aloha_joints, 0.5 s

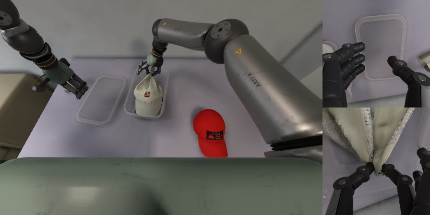R joints 95 -9 -128 42 -47 38 71, 685 67 859, 3 28 -96, 8 96 28, 0, tips 0 -12 146, 23 77 145, 0 6 148, -23 77 145. L joints 131 64 -128 115 -83 15 26, 454 382 984, 0 1 -100, 34 94 1, 41, tips 0 30 145, 23 -28 147, 0 -28 147, -23 -28 147. Torso joints 704. Base. Head 0 60. Camera 122 3 1413, 50 0 -87, 0 -100 0
[2.289, 1.122, -2.229, 2.013, -1.454, 0.254, 0.459, 0.32, 0.000, 0.030, 0.145, 0.023, -0.028, 0.147, 0.000, -0.028, 0.147, -0.023, -0.028, 0.147, 1.660, -0.149, -2.240, 0.727, -0.817, 0.668, 1.243, 0.00, 0.000, -0.012, 0.146, 0.023, 0.077, 0.145, 0.000, 0.006, 0.148, -0.023, 0.077, 0.145, 0.704, 0.000, 0.000, 0.000, 0.002, 1.047]

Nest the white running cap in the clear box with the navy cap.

[2.289, 1.122, -2.229, 2.013, -1.454, 0.255, 0.458, 0.32, 0.000, 0.030, 0.146, 0.023, -0.027, 0.147, 0.000, -0.027, 0.147, -0.023, -0.027, 0.147, 1.625, -0.132, -2.219, 0.721, -0.794, 0.629, 1.257, 0.00, 0.000, -0.001, 0.141, 0.023, 0.077, 0.145, 0.000, -0.009, 0.141, -0.023, 0.078, 0.145, 0.704, 0.000, 0.000, 0.000, 0.002, 1.046]
